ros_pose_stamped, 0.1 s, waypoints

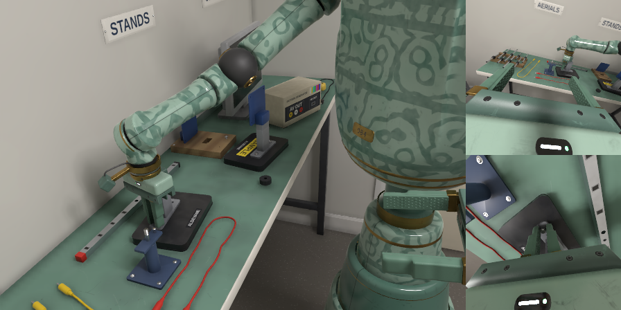R 552 -169 36, -1 0 -100, 47 -88 -1, 14. L 343 292 257, 74 -67 -12, -67 -74 -2, 110. Base. Camera 645 570 567, -32 -82 -47, -92 39 -7
right_pose: {position: {x: 0.5522, y: -0.1692, z: 0.0358}, orientation: {x: -0.971, y: -0.241, z: 0.004, w: 0.002}}
right_gripper: {position: 0.0137}
left_pose: {position: {x: 0.3432, y: 0.2920, z: 0.2567}, orientation: {x: 0.696, y: -0.276, z: 0.621, w: 0.232}}
left_gripper: {position: 0.1100}
base: {forward: 0.0000, left: 0.0000, turn_left: 0.000}

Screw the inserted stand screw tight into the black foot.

right_pose: {position: {x: 0.5504, y: -0.1684, z: 0.0358}, orientation: {x: -0.773, y: -0.635, z: 0.001, w: 0.001}}
left_pose: {position: {x: 0.3440, y: 0.2918, z: 0.2567}, orientation: {x: 0.696, y: -0.276, z: 0.621, w: 0.232}}
base: {forward: 0.0000, left: -0.0002, turn_left: 0.001}
